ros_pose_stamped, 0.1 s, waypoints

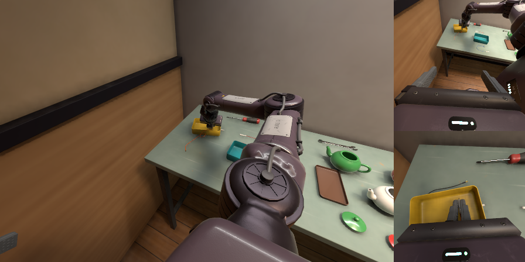R 355 -791 34, 13 -63 -77, -98 -20 0, 6. L 301 -34 319, 7 -81 -58, -99 -11 3, 110. Camera 93 -80 571, 36 -70 -61, -89 -46 0
right_pose: {position: {x: 0.3554, y: -0.7908, z: 0.0341}, orientation: {x: 0.728, y: -0.595, z: 0.266, w: 0.215}}
right_gripper: {position: 0.0059}
left_pose: {position: {x: 0.3014, y: -0.0339, z: 0.3187}, orientation: {x: 0.668, y: -0.586, z: 0.331, w: 0.316}}
left_gripper: {position: 0.1100}

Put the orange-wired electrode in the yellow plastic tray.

right_pose: {position: {x: 0.3556, y: -0.7912, z: 0.0261}, orientation: {x: 0.729, y: -0.595, z: 0.263, w: 0.213}}
right_gripper: {position: 0.0000}
left_pose: {position: {x: 0.3013, y: -0.0336, z: 0.3186}, orientation: {x: 0.668, y: -0.586, z: 0.332, w: 0.316}}
